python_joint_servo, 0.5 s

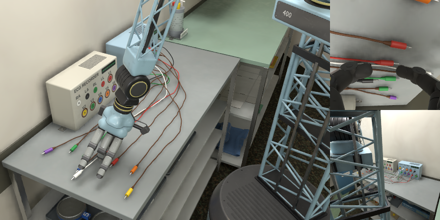R joints 4 68 -7 96 -6 -2 -44, 781 -140 28, 29 -13 -95, 69 71 11, 40, tips 0 -34 158, 30 125 157, 0 30 160, -30 124 157. Torso joints 755. Base. Camera 1052 677 790, -42 -70 -57, -87 49 4
arm.servo_j([0.068, 1.194, -0.117, 1.674, -0.109, -0.034, -0.763])
arm.gripper.move(0.040)
arm.move_thumb(0.000, -0.034, 0.158)
arm.move_index(0.030, 0.125, 0.157)
arm.move_middle(0.000, 0.030, 0.160)
arm.move_ring(-0.030, 0.124, 0.157)
torso.move(0.755)
base.move(0.000, 0.000, 0.000)

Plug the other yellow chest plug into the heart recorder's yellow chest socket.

arm.servo_j([0.241, 1.129, 0.107, 1.712, -0.422, 0.039, -1.053])
arm.gripper.move(0.017)
arm.move_thumb(0.000, -0.023, 0.155)
arm.move_index(0.030, 0.123, 0.159)
arm.move_middle(0.000, 0.012, 0.155)
arm.move_ring(-0.030, 0.123, 0.158)
base.move(0.000, 0.000, -0.001)
